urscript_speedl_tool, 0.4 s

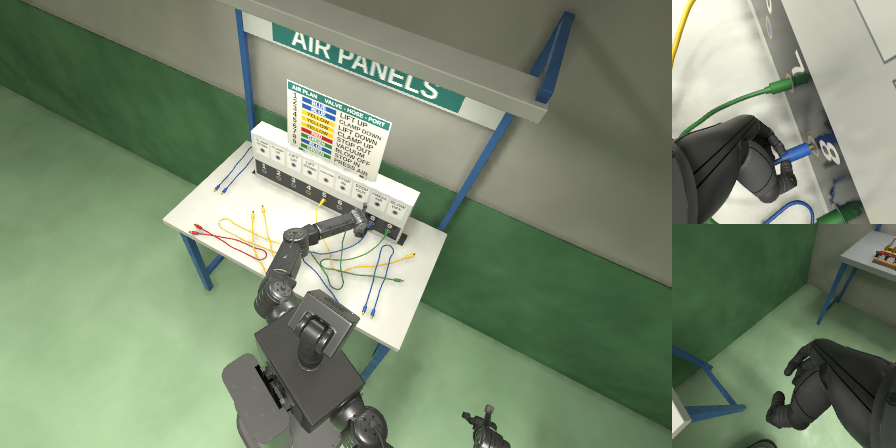R 524 1160 154, -29 78 55, 90 42 -13, 14, tips 14 21 90, 14 58 92, 5 37 62, -8 34 56, -18 33 50. L 294 1347 937, 80 58 14, 59 -75 -31, 0, tips 14 -30 90, 16 -45 91, 6 -37 59, -8 -34 52, -17 -33 47. Base. Camera 2212, 8 81 58, 99 -10 0

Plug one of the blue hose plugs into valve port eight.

speedl(in_tool([-0.002, 0.000, -0.001, 0.00, 0.00, 0.00]), a=5) # right
rq_move(211) # right
set_thumb([0.000, 0.000, 0.000]) # right
set_index([0.000, 0.000, 0.000]) # right
set_middle([0.000, 0.000, 0.000]) # right
set_ring([0.000, 0.000, 0.000]) # right
set_little([0.000, 0.000, 0.000]) # right
speedl(in_tool([0.023, 0.006, 0.010, 0.00, 0.00, 0.00]), a=5) # left
rq_move(255) # left
set_thumb([0.000, 0.001, 0.003]) # left
set_index([0.001, -0.002, 0.002]) # left
set_middle([0.000, -0.001, -0.007]) # left
set_ring([0.000, 0.000, -0.007]) # left
set_little([0.000, 0.000, -0.007]) # left
set_base([0.000, 0.000, 0.000])
